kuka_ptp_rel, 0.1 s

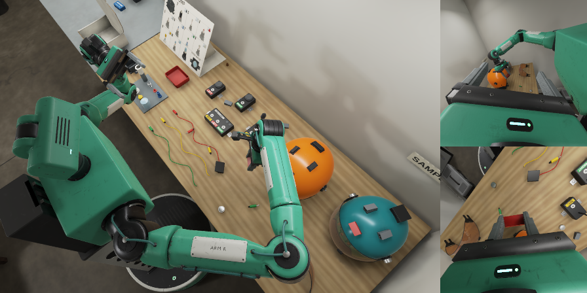R joints 102 49 -102 107 -65 88 -88, 505 -210 243, -29 14 -95, 58 81 -6, 42. L joints 42 34 15 143 -66 76 -19, 329 164 523, 14 -99 -7, -90 -9 -43, 110. Torso joints 658. Base. Camera 252 -543 1205, 19 42 -89, 78 -61 -12

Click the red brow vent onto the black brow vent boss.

R: PTP_REL {A1 0.45, A2 0.60, A3 0.68, A4 -2.43, A5 -0.71, A6 2.78, A7 -6.08}
R: GRIP(31.8)
